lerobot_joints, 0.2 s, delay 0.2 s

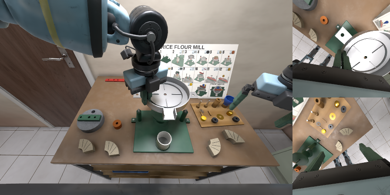R joints 152 74 -110 127 -72 97 84, 369 -341 201, 0 0 -100, -53 -85 0, 110. L joints 149 11 -110 101 -57 74 108, 420 0 208, 1 0 -100, 49 -87 0, 4. Torso joints 427. Base. Head 0 47. Camera 183 0 476, 68 0 -73, 0 -100 0
{"right_j1.pos": 151.8, "right_j2.pos": 73.7, "right_j3.pos": -110.4, "right_j4.pos": 126.6, "right_j5.pos": -72.3, "right_j6.pos": 96.5, "right_j7.pos": 83.8, "right_grip.pos": 100, "left_j1.pos": 149.5, "left_j2.pos": 11.4, "left_j3.pos": -109.6, "left_j4.pos": 100.7, "left_j5.pos": -57.5, "left_j6.pos": 74.3, "left_j7.pos": 108.2, "left_grip.pos": 4, "t1.pos": 427.0, "forward.pos": 0.0, "left.pos": 0.0, "turn_left.pos": 0.0, "pan.pos": 0.0, "tilt.pos": 46.9}

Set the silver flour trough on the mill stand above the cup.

{"right_j1.pos": 151.8, "right_j2.pos": 73.7, "right_j3.pos": -110.4, "right_j4.pos": 126.6, "right_j5.pos": -72.3, "right_j6.pos": 96.5, "right_j7.pos": 83.8, "right_grip.pos": 100, "left_j1.pos": 149.3, "left_j2.pos": 11.7, "left_j3.pos": -109.9, "left_j4.pos": 101.7, "left_j5.pos": -58.5, "left_j6.pos": 73.0, "left_j7.pos": 108.7, "left_grip.pos": 0, "t1.pos": 427.1, "forward.pos": 0.0, "left.pos": 0.0, "turn_left.pos": 0.0, "pan.pos": -0.1, "tilt.pos": 46.8}
